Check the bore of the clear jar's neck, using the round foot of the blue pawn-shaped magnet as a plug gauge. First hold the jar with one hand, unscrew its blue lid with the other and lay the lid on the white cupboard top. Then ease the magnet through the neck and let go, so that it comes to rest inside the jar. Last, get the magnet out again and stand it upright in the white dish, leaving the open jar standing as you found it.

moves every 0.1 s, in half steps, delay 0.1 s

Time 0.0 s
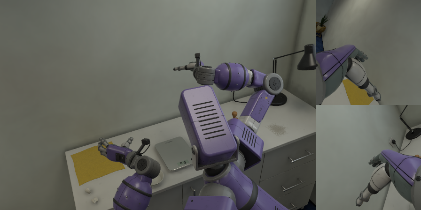C534 R520657556427525563568520571096t515488623i521606624m504606625r487607622e606667516 L445691470484525596598512513096t515512623i521394624m504394625r487393622e448729376

hold
R500494500 L502494501e508518517
R502480499e503480495 L502480501e523540545
R502466499e506464491 L502464501e537542564
R502454499e504452491 L500450500501500502500e544526569
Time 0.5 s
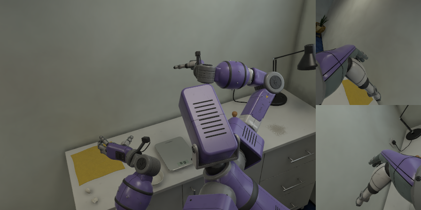C534 R520655556427524563568520571096t515488623i521606624m504606625r487607622e607665516 L445689470484525596598512513096t515512623i521394624m504394625r487393622e450733380

R502448501499500502500e503450490 L500448500e543510565
R502452501e504452493 L500454500e539498556
R500458500e503454495 L500460500e540492546
R498464499e503456497 L500464500e541490540
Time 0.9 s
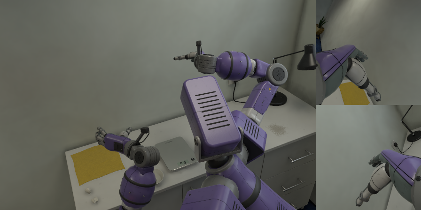C534 R521643556426524563568521571096t515488623i521606624m504606625r487607622e607654514 L445677469484524596598513513096t515512623i521394624m504394625r487393622e459736394

R498466499e503454497 L498466499e548492544
R498474501501500498500e502456499 L498476501501498498500e557498542
R498490501e499474502 L498494501e554508539
R498502501e499492502 Le532510527
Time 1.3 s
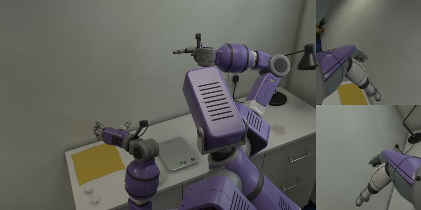C534 R521637556427524563568520571096t515488623i521606624m504606625r487607622e608644513 L445671469484524596598512513096t515512623i521394624m504394625r487393622e470734403

L499502502498500499500
hold
hold
hold
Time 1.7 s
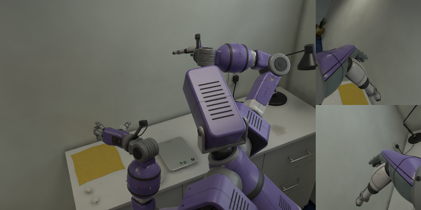C534 R520638556427524563568520571096t515488623i521606624m504606625r487607622e608643513 L445671470484525595598512513096t515512623i521394624m504394625r487393622e474735407

Lr500502500
Li501500500m501500500r500520501
Li502500500m502500500r501552487
Lr502562458
Li502500500r502542447
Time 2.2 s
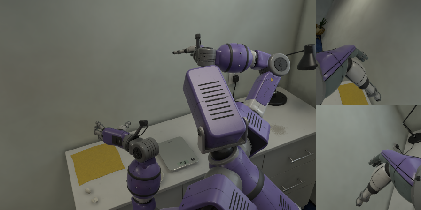C534 R520638556427524563568520571096t515488623i521606624m504606625r487607622e608643513 L445671470484525595598512513096t515512623i522395624m505394625r488432617e474735407

Lr502515460
Lr501502486
Lr500500494
R500502500498500501500
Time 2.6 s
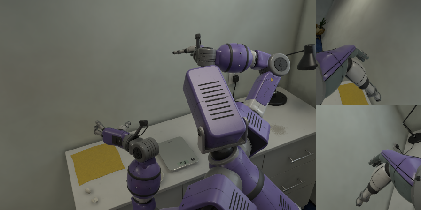C534 R520637556427524563568520571096t515488623i521606624m504606625r487607622e608643513 L445671470484525595598512513096t515512623i524395624m506394625r490460569e474735407

R504508501487502509500
R510516503476504519500
R517528505461508531500
R522538504446510542500
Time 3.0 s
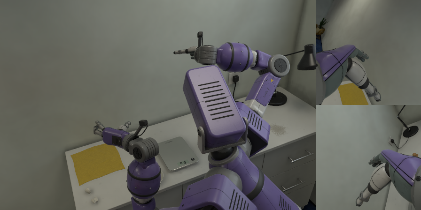C534 R522640556425525562566536566096t515488623i521606624m504606625r487607622e608645514 L445671470484525595598512513096t515512623i524395624m506394625r490460566e474735407

R524542504440510546500
R523542506440510546500
R524542504439510544500e518548509
R522540504437510541500e525542498
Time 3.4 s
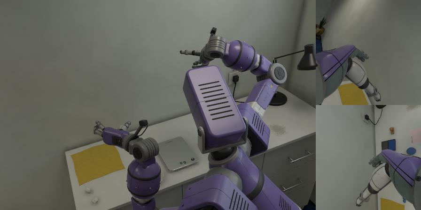C534 R527650557421524556549581534096t515488623i521606624m504606625r487607622e610658521 L445671470484525595598512513096t515512623i524395624m506394625r490460566e474735407

R524540502438512540500 L501500498
R524542502436510539500
R526542505434510538500
R524540502436510539500
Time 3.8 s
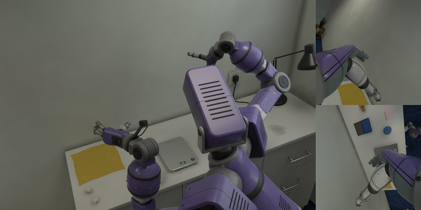C534 R532659557417524551520597487096t515488623i521606624m504606625r487607622e616669521 L445671470484525595598512513096t515512623i524395624m506394625r490460566e474735406

R525542500435510537500
R525542500435510535500
R525542500433510534500
R525542500433508534500e523540475
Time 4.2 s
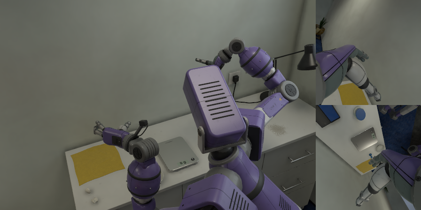C534 R537668557414524546490579440096t515488623i521606624m504606625r487607622e623677515 L445671470484525595598512513096t515512623i524395624m506394625r490460566e474735406

R525542500433508534500e521544475
R525542498430510531500e519544476 L500500500
R526542496430510531500
R526542496430508529500
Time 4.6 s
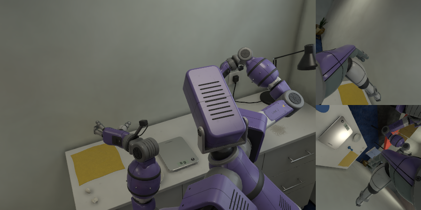C534 R542676557412524540471541413096t515488623i521606624m504606625r487607622e628687509 L445671470484525595598512513096t515512623i524395624m506394625r490460566e474735407

R526544496430508529500
R524544496428508529500e514540471
R524542494427510526500e514542464
R525540492429508525500e512542462
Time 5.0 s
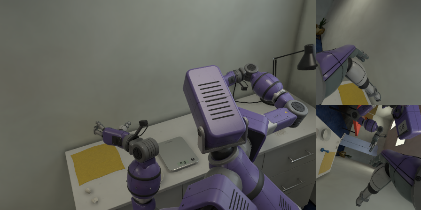C534 R547685556409522534462483409096t515488623i521606624m504606625r488607622e632695502 L445671470484525595598512513096t515512623i524395624m506394625r490460566e474735407

R525542490432508523500e510538461
R527544493428508522500e511532457
R527542493426508522500e512526454
R525542490428508520500e517504451
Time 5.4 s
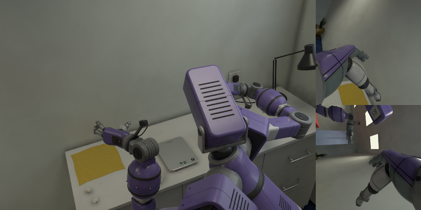C534 R553696553406522527466426441096t515488623i521606624m504606625r487607622e635704493 L445671470484525595598512513096t515512623i524395624m506394625r490460566e474735406

R524542486429506519500e524450465
R526542488427506518500e521414483
R528542489426508516500e516408488
R527542491426510516500e505428495
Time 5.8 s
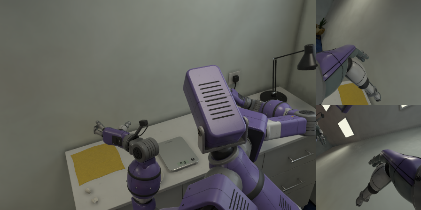C534 R559705550404521520477403492096t515488623i521606624m504606625r487607622e639696485 L445671470484525595598512513096t515512623i524395624m506394625r490460566e474735406

R526542488426508514500e499434502
R526542486424506513500e491422518
R524540486425506511500e480414536
R524542486423506511500e467412553
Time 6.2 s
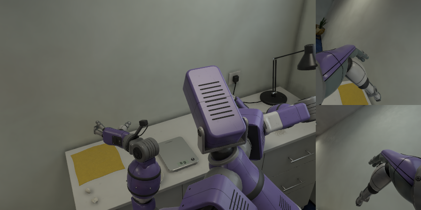C534 R565714547403520514489413548096t515488623i521606624m504606625r487607622e639679486 L445671470484525595598512513096t515512623i524395624m506394625r490460566e474735407

R526542486425506509500e453420568
R526544486424506507500e440428579
R524542486424506507500e446446564
R524544486426506505500e463466540
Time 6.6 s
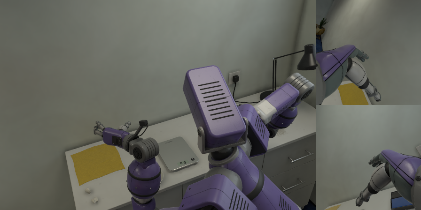C534 R570722544402519508496447585096t515488623i521606624m504606625r487607622e629661500 L445671470484525595598512513096t515512623i524395624m506394625r490460566e474735407

R522552487437504504500
R518558488447504505500
R510554494468502502500
R502544499490500499500
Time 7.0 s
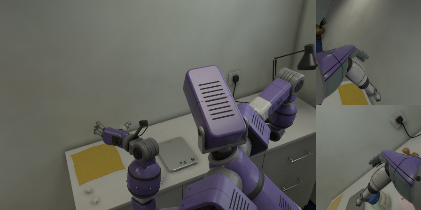C534 R575735541401517503502497600096t515488623i521606624m504606625r487607622e623658508 L445671470484525595598512513096t515512623i524395624m506394625r490460566e474735406

R500538500498500499500
R499534502e474532545
R499536502e424542594
R500540500e421554589
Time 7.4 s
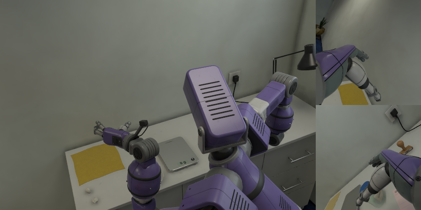C534 R576743541401517502502499600096t515488623i521606624m504606625r487607622e621666514 L445671469484525595598512513096t515512623i524395624m506394625r490460566e474735407

R498548499e435566566
R501548498500500500500e446572550
R501534498e461548531
hold
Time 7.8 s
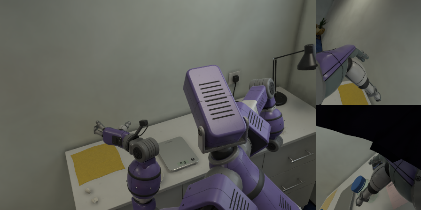C534 R576753541402518502502500600096t515488623i521606624m504606625r487607622e606679530 L445671470484525595598512513096t515512623i524395624m506394625r490460566e474735406

hold
hold
R490508499t500502501i500498501m500498500r500498500
R475516500t500505501i500495501m500495500r500495500e485514509
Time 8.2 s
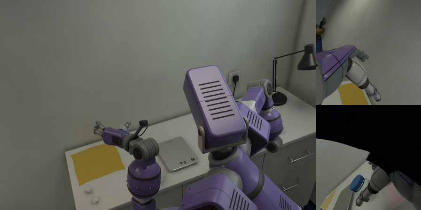C534 R576754541402518502502500600096t515488623i521606624m504606625r487607622e604681532 L445671469484525595598512513096t515512623i524395624m506394625r490460566e474735406

R459526500t500504501m500495500r500495500e476522512
R448534501t500505501i500494500m500495500r500495500e479530511
R444536500i500498500m500499500r500496500e480532511
R444532500t500509502i500496501m500498500e484526506
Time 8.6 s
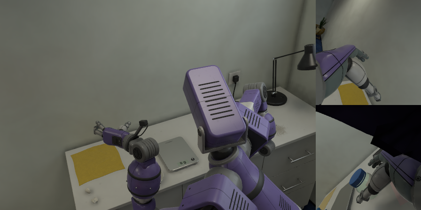C534 R566760541402517502502500600091t515493624i521598625m504600625r488600622e600686534 L445671470484525595598512513096t515512623i524395624m506394625r490460566e474735407

R451524499t500502500i500499500m500498500e488520507
R454516500t500505501i500496501r500499500
R461514500t500511501i500492501m500496500
R465510501t500498499i500501500m500499500
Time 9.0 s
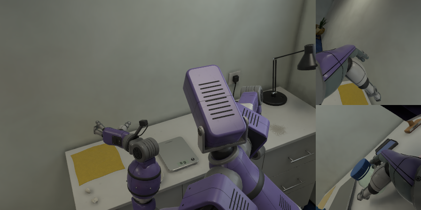C534 R555765541402517502502500600083t515499625i521595626m504599625r488598622e597691535 L445671470484525595598512513096t515512623i524395624m506394625r490460566e474735406

R475504502t500501500i500499500m500498500
R484502500t500492498i500505499m500501500
hold
Rt500496499
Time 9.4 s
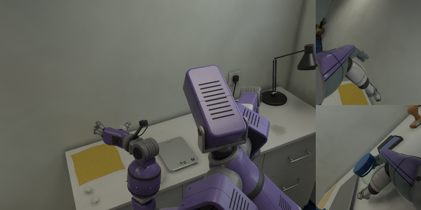C534 R550766541402517502502500600082t515499625i521595626m504597625r488598622e596692536 L445671470484525595598512513096t515512623i524395624m506394625r490460566e474735406

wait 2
Rt500506500i500496500m500495500r500495500 Lt500495501i500509501m500506500
Lt500489501i500513501m500511500
Ri500496500m500495500r500495500 Lt500492501i500507500m500512500
Rt500505500i500496500m500495500r500495500 Lt500494500i500504500m500505500
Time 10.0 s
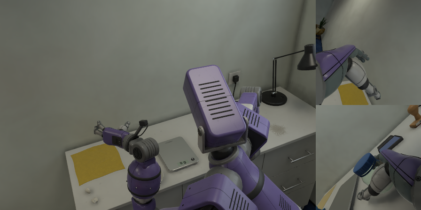C534 R550766541402518502502500600078t515501624i521593626m504594625r488594622e596692536 L445671470484525595598512513091t515507624i524403626m506399625r490460566e474735406

Rt500505500i500496500m500495500r500495500 Lt500499500i500501500
Rt500505500i500496500m500495500r500495500 Lt500492501i500505501m500503500r500500499
Rt500505500i500496500m500495500r500495500 Lt500497500i500501500m500502500r501500500
Rt500505500i500496500m500495500r500495500 Lt500494501i500502500m500503500
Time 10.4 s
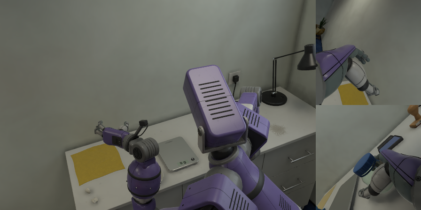C534 R550766541402518502502500600067t515506624i521589626m504588625r488588622e596692536 L445671470484525595598512513079t515501624i524407626m506405625r490460566e474735406

Rt500505500i500496500m500495500r500495500 Lt500488500i499506500m500506500r500500498
Rt500505500i500496500m500495500r500495500 Lt500501500i500499500m501500500r500500501
Rt500504500i500496500m500495500r500495500
Rt500504500i500496500m500495500r500495500 Lm500497500
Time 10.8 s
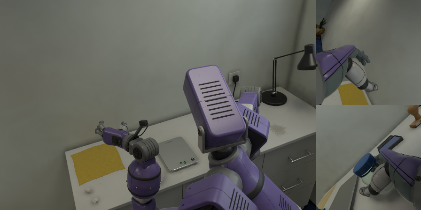C534 R550766541402518502502500600056t515512624i521584626m504582625r488582622e596692536 L445671470484525595598512513065t515491625i523412626m506411625r490460565e474735406

Rt500504500i500495500m500495500r500495500
Rt500499500i500501500m500495500r500495500
Rm500495500r500495500
Rm500495500r500495500
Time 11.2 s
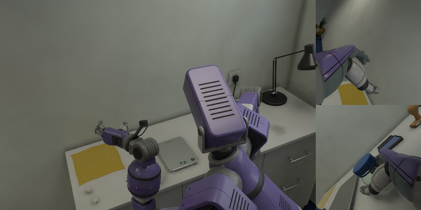C534 R550766541402518502502500600049t515515624i521580626m504577625r488577622e596692536 L445671470484525595598512513075t515498625i524408626m506408625r490460566e474735406

Rm500495500r499500500
Rm500495500r500501500
Rm500495500
Rm500495500
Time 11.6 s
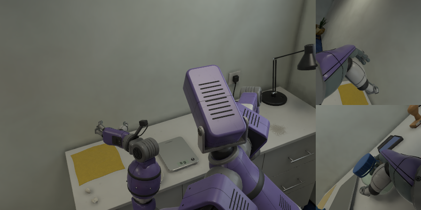C534 R550766541402518502502500600049t515512624i521583626m504570625r487575622e596692536 L445671470484525595598512513075t515498625i524408626m506408625r490460566e474735406

Rt500502500m499500500r500499500
Rt501516498i500492499m500497498r500498499
Rt502530494i500484498m500493497r500496499
Rt503537490i500480497m501489496r500494499
